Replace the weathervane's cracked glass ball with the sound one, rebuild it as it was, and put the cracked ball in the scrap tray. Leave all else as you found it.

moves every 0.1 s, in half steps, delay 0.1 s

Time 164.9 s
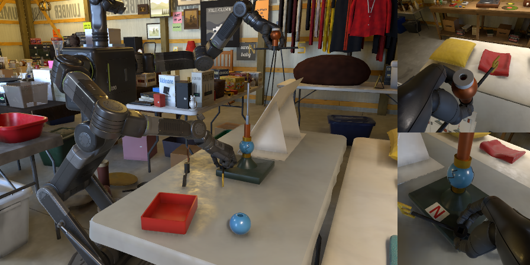C516 R521613543504590544600500492024t514526624i524566625m506565625r490543556l478541551e431551480 L577503592509585448401500483021t515472624i523437625m507435625r490457556l478458551e503517649

R497474486t500498500i500503500m500504500
R498452476t500493500i500508500m500509500r500499504l500500502
R501436468t501487500i500513500m500513500l500499503
R513428475500504500500t501483500i500517500m500516500r500497504l501497504
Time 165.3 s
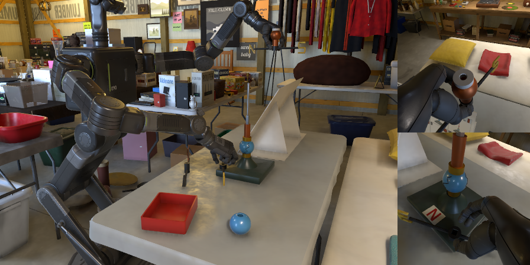C516 R521605538504590544600500492041t514519624i524575625m506575625r490542559l478541553e430546477 L577503592509585448401500483021t515472624i523437625m507435625r490457556l478458551e503517649

R531430492500510500500t500485500i499514500m500514500r500499505l501498505
R551430512500514500500t500491500r500499505l500500503
R566432524502518501500r500500504l500501503
R570440529502518501500i500501500l500500502
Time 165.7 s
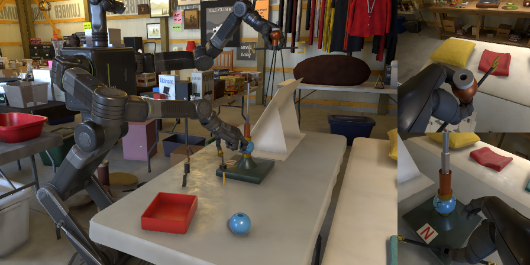C516 R531591539508589544598500483069t515505624i523589625m506589625r490540564l478540558e436540480 L577503592509585448401500483021t515472624i523437625m507435625r490457556l478458551e503517649

R562452529501518498500r500500502
R549476528501514498500r500500501
R534504529501510498500l501500501
R521538531
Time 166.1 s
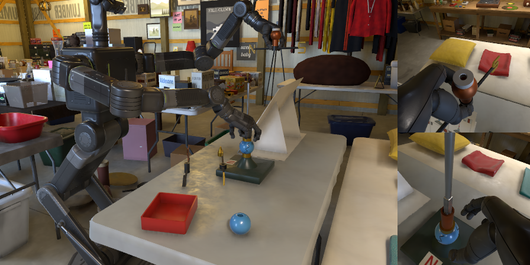C516 R543586545512589544596500473069t515504624i523589625m506589625r490540566l478539559e445538489 L578503592509585448401500483021t515472624i523437625m507435625r490457556l478458551e503517649

R514556533
R508552526
R503534516
R500514506
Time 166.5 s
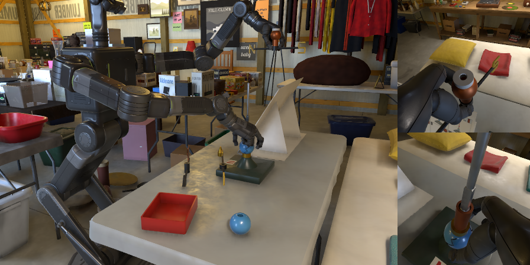C516 R545596551512589544596500473069t515504624i524589625m506589625r490540566l479539560e448544495 L578504592509585448401500483021t515472624i523437625m507435625r490457556l478458551e503517649

hold
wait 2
R496498499
Rt500505500i500494500m500494500
Rt500511500i500489500m500489500
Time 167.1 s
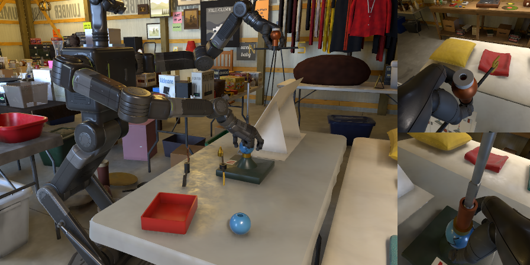C516 R545597551513589544596500472067t515505624i524588625m506588625r490540566l479539560e448544496 L578503592509585448401500483021t515472624i523437625m507435625r490457556l478458551e503517649

Rt500512500i500488500m500488500
Rt500511500i500494500m500494500
Rt500499500i500499500m500499500
Rt501508499i500496499m500496499r500500499l500500499
Rt501516498i499492499m500492498r500500497l500500497
Rt501522497i499490499m500490498
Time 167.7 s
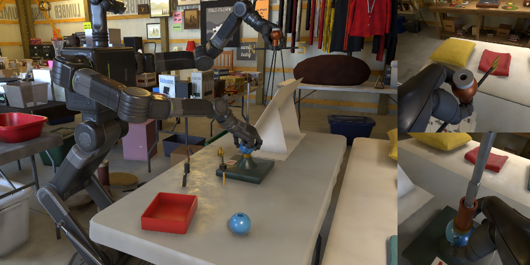C516 R545597551513589544596500472052t515512625i524579625m506579625r490540566l479539559e448544496 L578503592509585448401500483021t515472624i523437625m507435625r490457556l478458551e503517649

R497496501i499490499m500490498r500500497l501500497
Rt501523496i499488498m500488497r500500497
Rl501501498
Rr500500497l500501498
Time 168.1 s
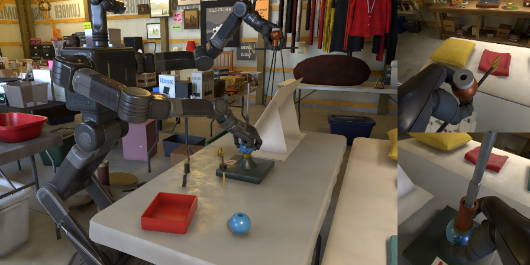C516 R545597551513589544596500472050t515513624i524578625m506578625r490540561l479540555e448544496 L578503592509585448401500483021t515472624i523437625m507435625r490457556l478458551e503517649

R496490499500500500500
R496480499t502523496r500501497l500500498
R496460499
R498436499r500501498l500501498
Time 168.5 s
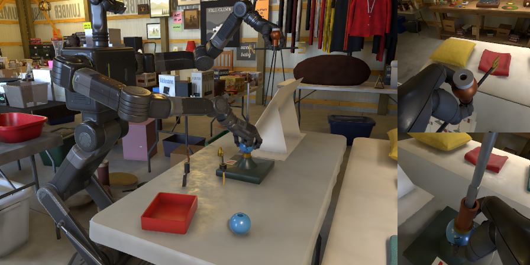C516 R545594551513589543596500472050t515513624i524578625m506578625r490541558l479540553e448542495 L578504592509585448401500483021t515472624i523437625m507435625r490457556l478458551e503517649

R498412499
R496392499
R496384499r500501499l500501499
R496382499
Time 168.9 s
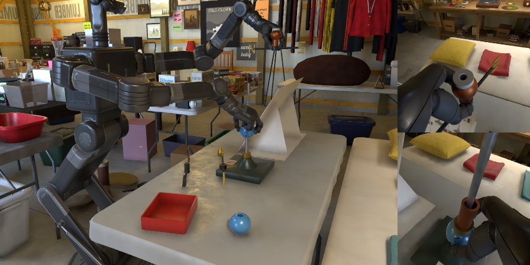C516 R545574551513589543596500472050t515513624i524578625m506578625r490541557l478541551e449532493 L578503592509585448401500483021t515472624i523437625m507435625r490457556l478458551e503517649

R498384499
R498384499r499501499
R496382499
R496382499
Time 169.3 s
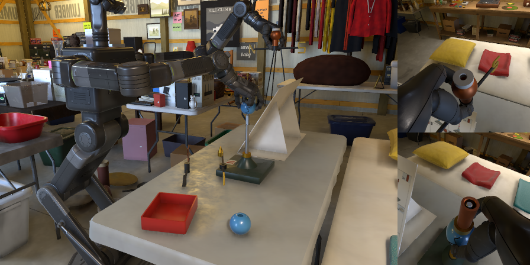C516 R545551551513589544596500472050t515513624i524578625m506578625r490542556l478542551e450520493 L578504592509585448401500483021t515472624i523437625m507435625r490457556l478458551e503517649

R496386499
R496388499
R494402498
R493420495
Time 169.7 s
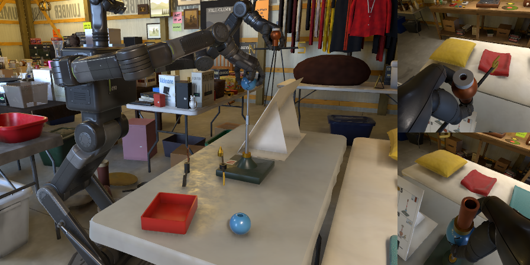C516 R545529551513589543596500472050t515513624i524578625m506578625r490542556l478542551e450509496 L578503592509585448401500483021t515472624i523437625m507435625r490457556l478458551e503517649

R488448487
R480474478500502500500
R470506464500504500500
R461528450500504500500
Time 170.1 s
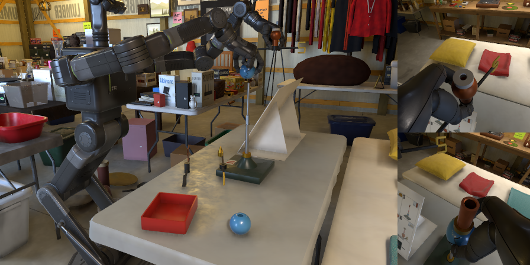C516 R542524547513589543596500471050t515513624i524578625m506578625r490542556l478542551e448506493 L578504592509585448401500483021t515472624i523437625m507435625r490457556l478458551e503517649

R452548438500506500500
R444556431500506500500
R438560429500506500500
R439560427500506500500t504523496r500501500
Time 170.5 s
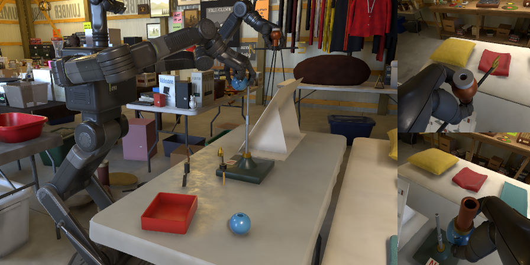C516 R532535534515589542594500467050t515513624i524578625m506578625r490542556l478542551e437513478 L578503592509585448401500483021t515472624i523437625m507435625r490457556l478458551e503517649

R439560427502506501500
R440562425500506500500
R441560428500504500500 Lt503479493i499511496m499510496
R441562428500506500500
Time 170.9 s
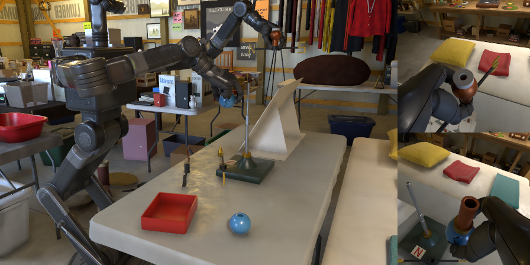C516 R520548519517589542593499463050t516513625i524578625m506578625r490543556l478542551e422521467 L577503592509585448401500483021t515472624i524437625m507435625r490457556l478458551e503517649

R441560428502506501500t501523496
R441560428499506502500
R441560428499506502500
R441562428500506500500
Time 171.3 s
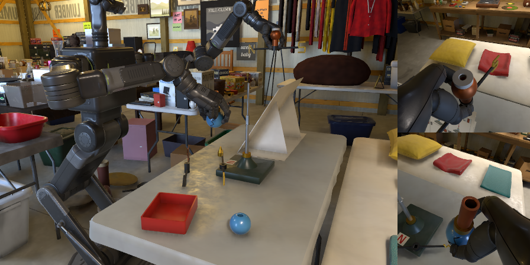C516 R508562504519589541591500459050t516513625i524578625m506578625r490543556l478542551e405527460 L577503592509585448401500483020t515472624i524437625m506435625r490457556l478458551e503517649

R441562428500506500500
R440560430500506500500
R441560428500506500500
R441562428500506500500
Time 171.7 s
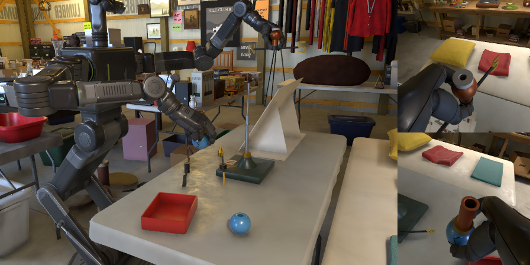C516 R497575488521589541589500455050t516513625i524578625m506578625r490543556l478542551e389530457 L577503592509585448401500483020t515471624i524437625m506435625r490457556l478458551e503517649

R440560430499506502500
R440560430499506502500
R444564431500506500500
R446572436500506500500
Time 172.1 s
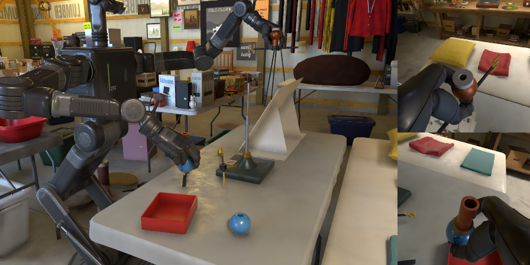C516 R485588474522589540587500451050t516513625i524578625m506578625r490543556l478542551e376531456 L577503591509585448401500483020t515471624i524437625m506435625r490457556l478458551e503516649

R455580448500506500500t500523496
R467588461e497508501
R480586478e510516501
R491572490498502499500e516522502
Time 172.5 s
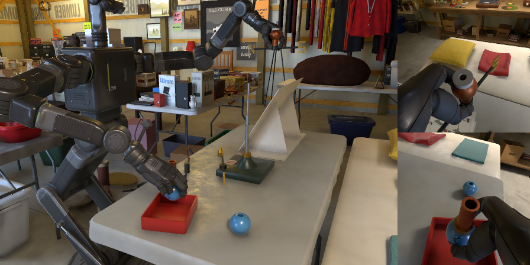C516 R478607465523589539586500449050t514513624i524578625m506578625r490543556l478542551e374533457 L577503591509585448401500483020t515471624i524437625m506435625r490457556l478458551e503516649

R496554499
R497534501
R497516501
hold
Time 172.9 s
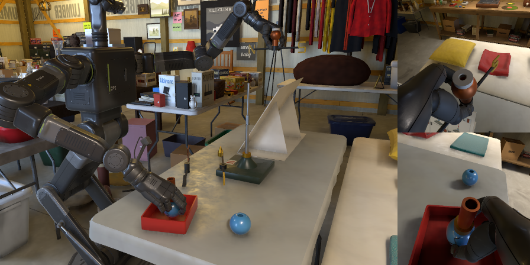C516 R478616464523589539586500448050t514513624i524578625m506578625r490543556l478542551e376536457 L577503591509585448401500483020t515471624i524437625m506435625r490457556l478458551e503516649

R499498502
hold
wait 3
R501494504
hold
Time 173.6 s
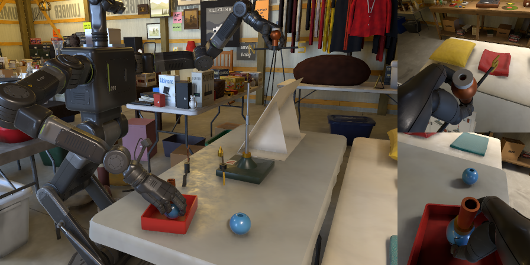C516 R478616464523589539586500448050t514513624i524578625m506578625r490543556l478542551e376536457 L577503591509585448401500483020t515471624i524437625m506435625r490457556l478458551e503516649

R501496504t503523496i498489499
hold
hold
hold
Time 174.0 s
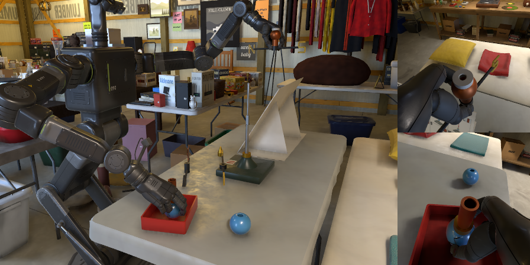C516 R478616464523589539586500448050t515513625i523578625m506578625r490543556l478542551e376536457 L577503591509585448401500483020t515471624i524437625m506435625r490457556l478458551e503516649

R499498504t501512499i499494499m500494499
Rt499500500i501500500m500499500
R499498502t500499500i500501500m500501500
R497496501t500499500i500502500m500502500
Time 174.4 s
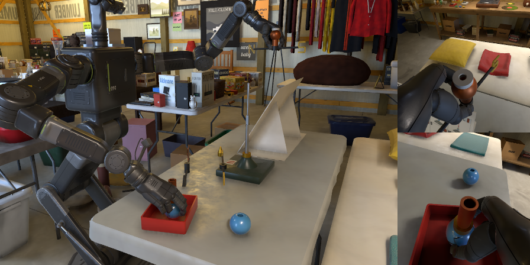C516 R478616465523589539586500448052t515511625i524579625m506579625r490543556l478542551e376537457 L577503591509585448401500483020t515471624i524437625m506435625r490457556l478458551e503516649

R497490501t500499500i499502500m500502500
R497480501t500498500i500503500m500503500
R499466502t500497500i500503500m500503500
R499458504i500503500m500503500
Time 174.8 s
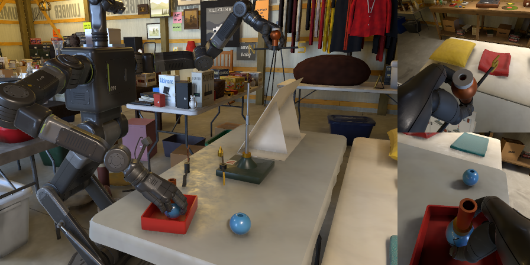C516 R478614464523589539586500448057t515509625i523582626m506582625r490543556l478542551e375535457 L577503591509585448401500483020t515471624i524437625m506435625r490457556l478458551e503517649

R499462504t500499500r500500503l500500503
R497474501t500501500r500498506l501498505
R499486502m500501500r500499504l501497506
Rr500498505l500499503
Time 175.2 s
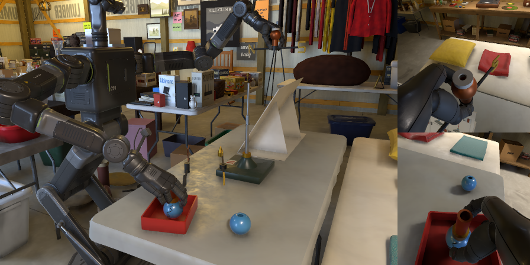C516 R478608465523589539586500448061t515508625i523584626m506584625r490542560l478541555e374533457 L577503592509585448401500483020t515471624i524437625m506435625r490457556l478458551e503516649

Rl500500502
Rr500498503l501499502
Rr500500502l501499503 L497496503
Rt500505500i500495500m500494500r500500502
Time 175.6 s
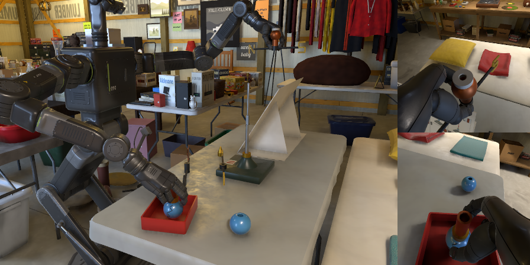C516 R478607465523589539586500448061t515509625i523584626m506584625r490540565l479539559e374533457 L577503591509585448401500483020t515471624i524437625m506435625r490457556l478458551e503516649

Rt500510500i500489500m500489500l500500501
R499496502t500511500i500488500m500488500
Rt500511500i500488500m500488500
Rt500510500i500488500m500489500
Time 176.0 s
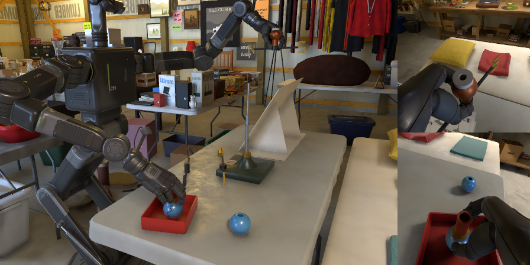C516 R478607465523589539586500448036t515520625i523571626m506571626r490540566l478539560e374533457 L577503591509585448401500483020t515471624i524437625m506435625r490457556l478458551e503517649

Rt500510500i500494500m500495500
Rt500500499i500499499
R499498504t501508497i500496498m500496498r500500499l501500499
Rt501516495i499492497m500492496r500500497l501500497
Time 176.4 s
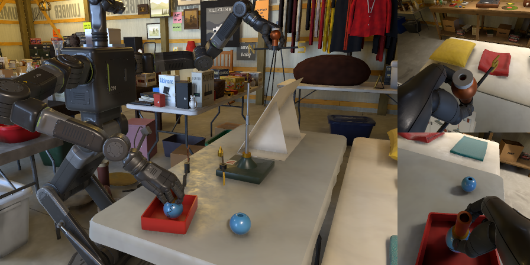C516 R478607465523589539586500448028t515524624i524566625m506566626r490540566l479539560e374533457 L577503591509585448401500483020t515471624i524437625m506435625r490457556l478458551e503517649

Rt502522494i499490497m500490496
R499496502t502520495r500500497l501500497
Ri499490498r500500497l501501497
Rt502520494
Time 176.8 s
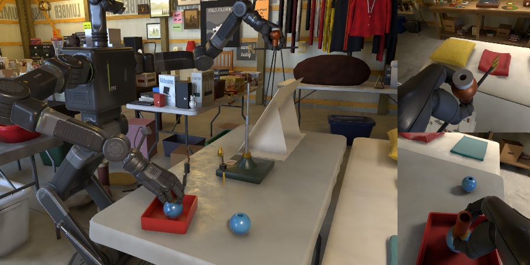C516 R478607465523589539586500448025t515525624i524566625m506566625r490540562l479539556e374533457 L577503591509585448401500483020t515471624i524437625m506435625r490457556l478458551e503517649

Ri498489497m499490496r500500497l500500498
Rl500500498
Rr500501497l500500498
R499490502
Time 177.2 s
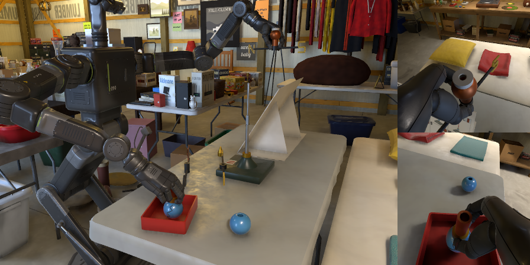C516 R478607465523589539586500448025t515526624i524566625m506565625r490540559l479540553e374533457 L577503591509585448401500483020t515471624i524437625m506435625r490457556l478458551e503517649

R499480502r500501498l500501499
R502464501
R510450497500504500500
R522448491500508500500r500501499l500501499
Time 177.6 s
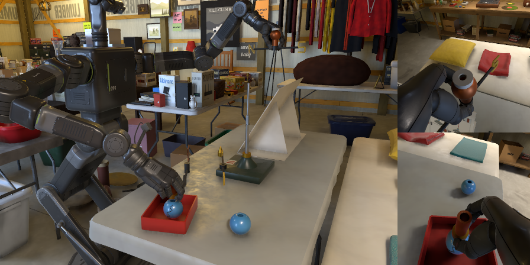C516 R479602464524589538585500447025t515526624i524566625m506565625r490541557l478541552e373532457 L577503591509585448401500483020t515471624i524437625m506435625r490457556l478458551e503517649

R540458484500514500500
R561476477500520500500
R582490468500526500500r499502499
R595496462500530500500e587522506
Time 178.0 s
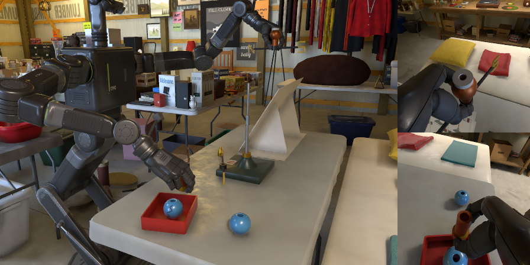C516 R491596459528589535577501437025t515526624i524566625m506565625r490542556l478541551e382534457 L577503591509585448401500483020t515471624i524437625m506435625r490457556l478458551e503516649

R600498459498532499500e598520512
R599496461498532499500e600520519
R599498461498532499500e603520526
R592500463498530499500
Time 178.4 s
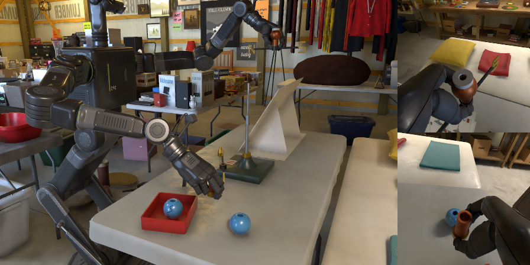C516 R512597450535589528561501421025t515526624i524566625m506565625r490543556l478542551e402538460 L577503591509585448401500483020t515471624i524437625m506435625r490457556l478458551e503517649

R575504469498526499500
R555514477498520499500
R535530485498514499500
R517536493
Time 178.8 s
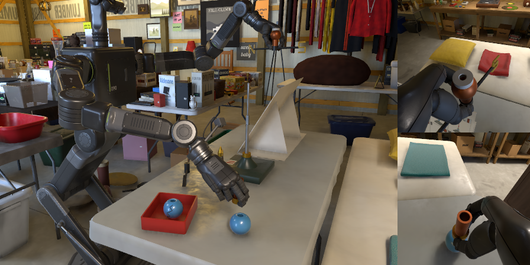C516 R525600445539589523550501413025t515526624i524566625m506565625r490543556l478542551e417541467 L577503592509585448401500483020t515471624i524437625m506435625r490457556l478458551e503517649

R505534498
R500520500
R497508501
hold
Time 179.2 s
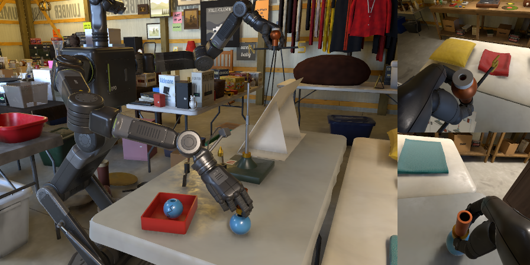C516 R526606444539589522549500413025t515526624i524566625m506565625r490543556l478542551e419544469 L577503592509585448401500483020t515471624i524437625m506435625r490457556l478458551e503517649

hold
hold
R494500504499502497500
R492504506
R492506506499500497500
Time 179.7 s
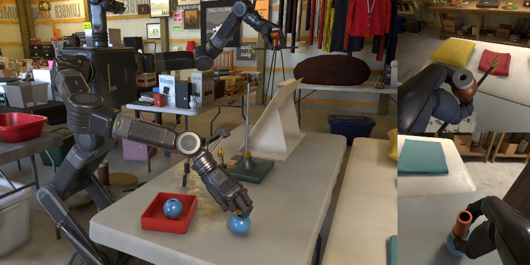C516 R526606445540589521548499412025t515526624i524566625m506565625r490543556l478542551e418545468 L577503592509585448401500483020t515471624i524437625m506435625r490457556l478458551e503517649

R495504502
R497502503
R497500501
hold
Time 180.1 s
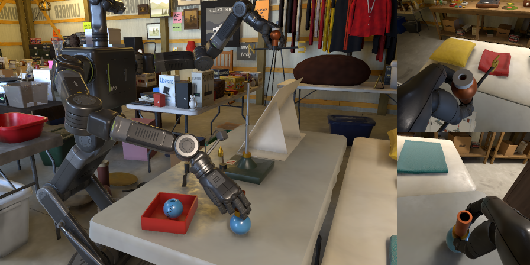C516 R525608445541589521548499412025t515526624i524566625m506565625r490543556l478542551e418545468 L577503592509585448401500483020t515471624i524437625m506435625r490457556l478458551e503517649

R497496501
hold
R497496501t501510498i499494499m500495499
R497498501t499500500i500499500m500499500
Rt500499500i500501500m500501500
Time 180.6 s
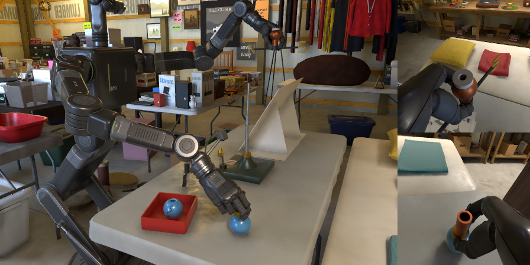C516 R525608445541589521548499412027t515524624i524566626m506566625r490543556l478542551e418545468 L577503592509585448401500483020t515471624i524437625m506435625r490457556l478458551e503517649

Rt500499500i500502500m500502500
R497502501t501499500i500502500m500502500
R497510501t501498500i500503500m500503500
R497522503t500492500i500509500m500509500r500498504l500499503
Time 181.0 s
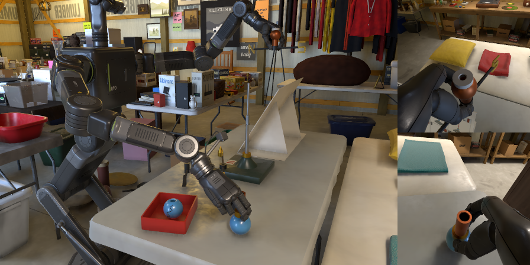C516 R525609445541589521548499412031t515522624i524569626m506569625r490543556l478542551e418546469 L577503592509585448401500483020t515471624i524437625m506435625r490457556l478458551e503517649

R499534504501500503500t500487500i500514500m500515500
R499540504t500485500i500516500m501519500r500498507l501498506
R499530504t500491500m501516499r500500504
R497516501500502500500m501508499r500500504l500500503 Li497512496m500509497
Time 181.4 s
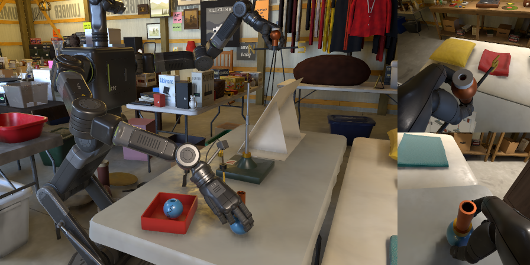C516 R525616445540589522548500413065t515507624i524586626m506589625r490541562l478539557e420549471 L577504592509585448401500483020t515471624i524437625m506435625r490457556l478458551e503517649

Rt500499500m500499500l500500502
Rm500496501r500500502
hold
Rr500499501l501500501
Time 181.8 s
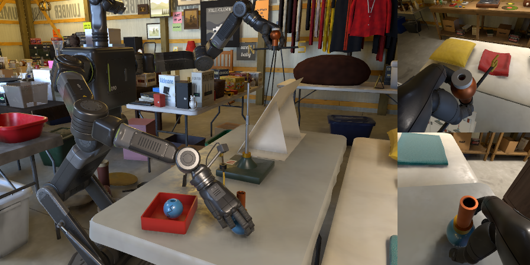C516 R525617445540589522548500412066t515506624i524587626m506588626r490541565l478539559e420549471 L577503592509585448401500483021t515472624i523437625m506435626r490457556l478458551e503517649

Rt500503500i500499500m500497500r500499501
Rt500509500i500493500m500492500
Rt500512500i500490500m500488500
Rt500511500i500489500m500489500
Rt500499500i500500499m500499500
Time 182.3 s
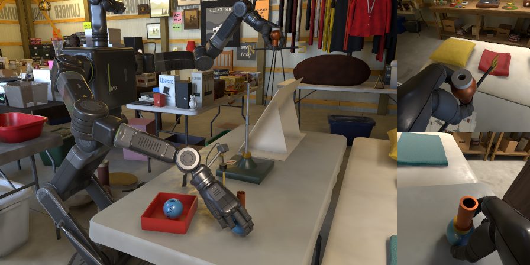C516 R525617445540589521548500412052t515513625i524581626m507580626r490540566l479539559e420549471 L577503592509585448401500483021t515472624i523437625m506435626r490457556l478458551e503517649

Rt501508499i499498499m500497498r500500499l500500499
Rt501517497i499494499m499493497r500500497l500500497
Rt501523496i499490499m499490497
Rr500500497l501501497
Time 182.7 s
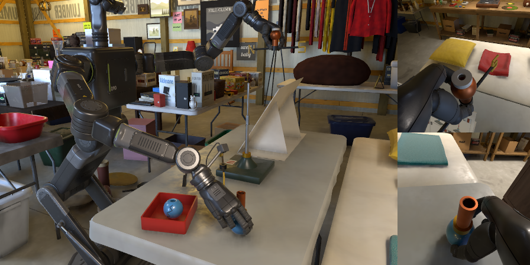C516 R525617445540589521548500412051t515514624i523580625m506580625r490540564l479539557e420549471 L577503592509585448401500483021t515472624i523437625m506435626r490457556l478458551e503517649

Rt501522496i499488499m500487498r500500497
Rl501501498
Rr500500497l500500498
hold
R497486501m500488497r500501497l500500498
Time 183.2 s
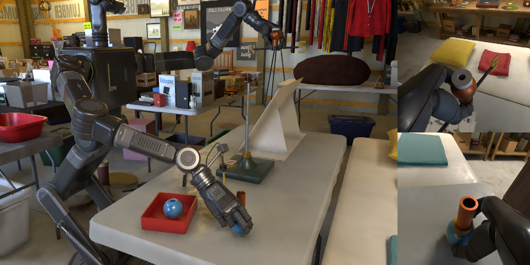C516 R525617445540589521548500412050t515514624i523579625m506579626r490540560l479540554e420549471 L577503592509585448401500483021t515472624i523437625m506435626r490457556l478458551e503517649

R497472503 Lt501479493i499511496
R499448508501498498500
R501428520500496500500r500501499l500501499
R505418538500492500500
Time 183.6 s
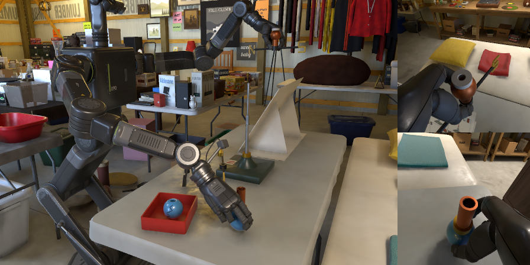C516 R525611446540589522548500413050t515514624i523579625m506579626r490541557l479540552e418545468 L577503591509585448401500483021t514471624i523437625m506435626r490457556l478458551e503517649

R511418559500488500500
R512424572500484500500r500501499l500501499
R515424582500482500500
R516426586502480501500
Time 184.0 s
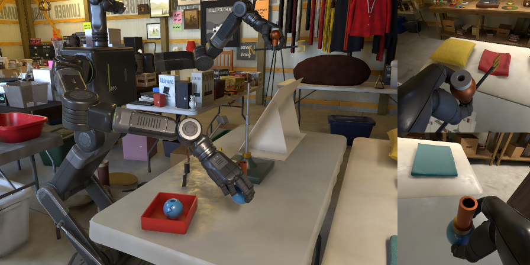C516 R528595458538589525556499417050t515514624i523579625m506579626r490542556l478542551e417539466 L577503592509585448401500483021t514471624i523437625m506435626r490457556l478458551e503517649

R515426588502480501500
R514426586500482500500
R515424588500482500500
R516426586500482500500
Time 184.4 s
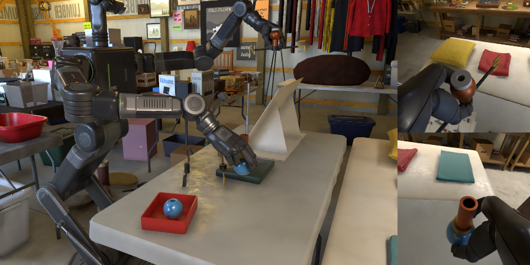C516 R531581476534589530566500425050t515514624i523579625m506579626r490542556l478542551e420534467 L577503592509585448401500483021t514471624i523437625m506435626r490457556l478458551e503517649

R516428586500480500500
R516426586501480498500 Lt503479493m500511496
R514426586500482500500
R514426586500482500500
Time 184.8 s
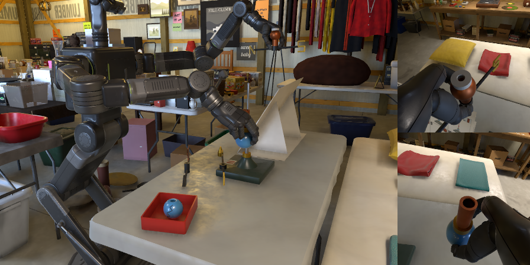C516 R534566494530589534576499435050t515514624i523579625m506579626r490542556l478542551e426529469 L577503592509585448401500483021t514471624i523437625m507435626r490457556l478458551e503517649

R516426586502482501500
R515426584502482501500
R514426586500480500500
R514426586500480500500
